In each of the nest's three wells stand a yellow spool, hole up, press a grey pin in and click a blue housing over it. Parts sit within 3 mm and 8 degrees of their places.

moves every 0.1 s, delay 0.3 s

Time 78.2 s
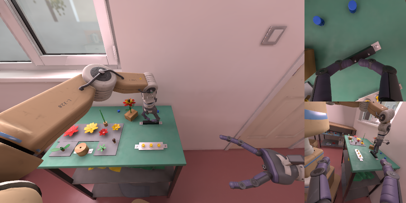C537 R566591291406521527523481595126t500426646i500574647e628580216 L498626366505599509591500457013t500515630i500486631e458537323

Lt500495500i500505500
hold
Lt500495500i500505500
Lt500496500i500505500
Lt500496500i500505500
Li500505500
Li500501500
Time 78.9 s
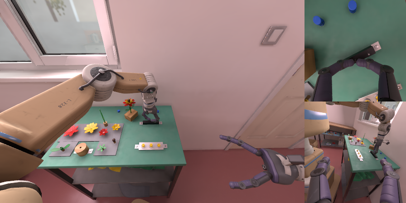C537 R566591291406521527523481595126t500426646i500574647e628580216 L498626366505599509591500457003t500510630i500490631e458537323

Lt500499498i500504497
Lt500498497i500505496
Lt500497498i500506497
Li500505498
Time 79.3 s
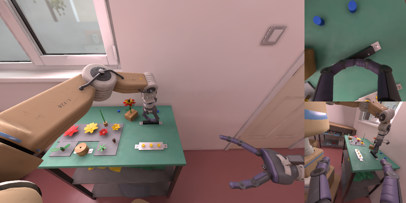C537 R566591291406521527523481595126t500426646i500574647e628580216 L498626366505599509591500457000t500508631i500493631e458537323

L499498499
L498496499
L498495499
L499494499
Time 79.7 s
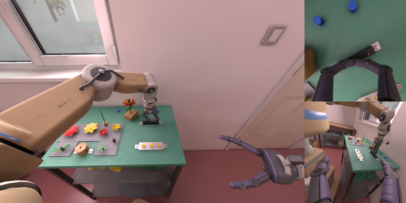C537 R566591291406521527523481595126t500426646i500574647e628580216 L498626366504599509591500457000t500508630i500494631e458537323

L499492499
L498491498
L498493498
L498496499
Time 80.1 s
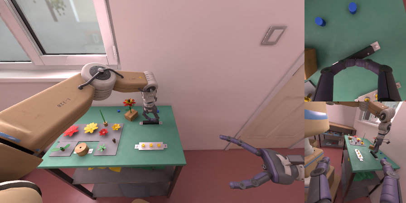C537 R566591291406521527523481595126t500426646i500574647e628580216 L498625366504599510591500458000t500507630i500494631e458536323

hold
hold
Lt500497498i500505497
hold
Li500506497
